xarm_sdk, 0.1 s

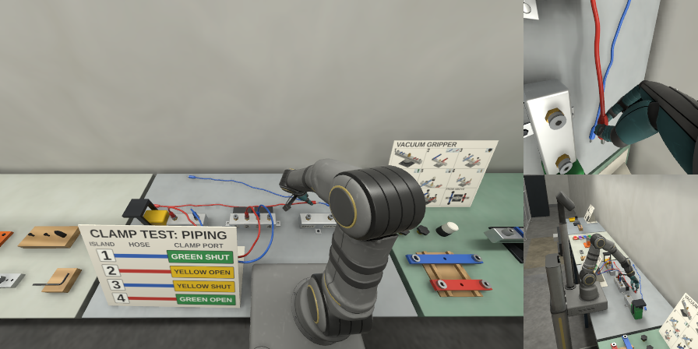R 404 -40 96, -23 -70 -67, 86 18 -48, 3, tips 15 28 104, 13 49 105, 5 38 52. Base. Camera 18 159 700, 66 0 -75, -1 -100 0
arm.set_servo_cartesian([403.6, -39.9, 95.6, -144.7, 34.4, 123.7])
arm.set_gripper_position(26)
arm.move_thumb(15.0, 28.3, 103.7)
arm.move_index(13.2, 48.7, 105.4)
arm.move_middle(5.1, 38.2, 52.3)
base.move(0.0, 0.0, 0.0)

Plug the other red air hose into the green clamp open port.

arm.set_servo_cartesian([392.8, -49.6, 114.4, -143.6, 22.3, 123.7])
arm.set_gripper_position(0)
arm.move_thumb(16.9, 52.4, 92.7)
arm.move_index(18.1, 24.0, 92.6)
arm.move_middle(5.0, 37.4, 53.0)
base.move(-0.1, 0.1, 0.0)
